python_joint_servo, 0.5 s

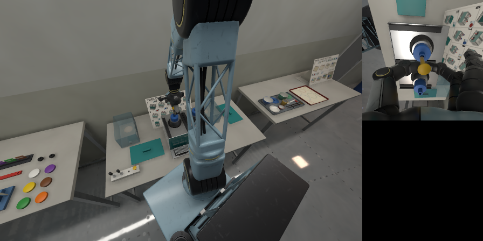R joints 26 14 3 128 1 36 -5, 515 -187 345, 4 1 -100, 95 -32 4, 8, tips 0 -15 157, 30 106 171, 0 16 160, -30 106 171. Torso joints 587. Base. Camera 0 156 993, 49 -39 -78, -62 -79 0
arm.servo_j([0.449, 0.252, 0.054, 2.231, 0.013, 0.624, -0.088])
arm.gripper.move(0.008)
arm.move_thumb(0.000, -0.015, 0.157)
arm.move_index(0.030, 0.106, 0.171)
arm.move_middle(0.000, 0.016, 0.160)
arm.move_ring(-0.030, 0.106, 0.171)
torso.move(0.587)
base.move(0.000, 0.000, 0.000)

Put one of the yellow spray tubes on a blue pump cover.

arm.servo_j([0.447, 0.258, 0.052, 2.280, 0.012, 0.511, -0.088])
arm.gripper.move(0.000)
arm.move_thumb(0.000, -0.013, 0.157)
arm.move_index(0.030, 0.107, 0.170)
arm.move_middle(0.000, 0.013, 0.159)
arm.move_ring(-0.030, 0.108, 0.170)
